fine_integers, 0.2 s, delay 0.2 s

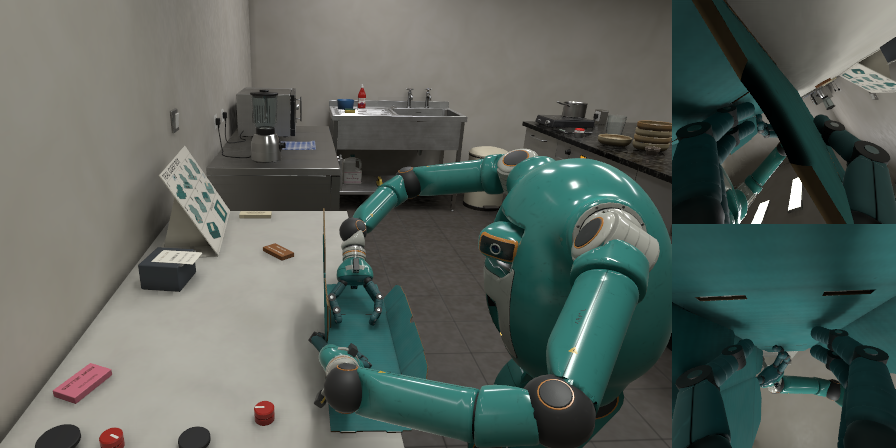R 450 25 29, -6 78 -62, -100 -9 -1, 63, tips 0 -43 145, 12 37 147, -12 38 146. L 488 174 44, 8 -93 -36, 84 -13 53, 66, tips 0 42 146, 12 -40 147, -12 -41 146. Base. Camera 469 1003 636, 3 -93 -36, -100 -4 2
44981,2469,2934,-17641,16127,8507,6328,0,-4283,14530,1151,3735,14686,-1151,3775,14637,48832,17425,4423,17094,9957,-5774,6568,0,4223,14591,1151,-4004,14670,-1152,-4106,14650,0,0,0

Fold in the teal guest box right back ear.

45350,-1593,3574,-17527,16096,8593,6340,0,-4285,14593,1151,3774,14689,-1152,3820,14640,48522,17338,2747,17156,9862,-5644,7737,0,4118,14489,1151,-6749,14471,-1152,-4074,14648,-7,3,-1
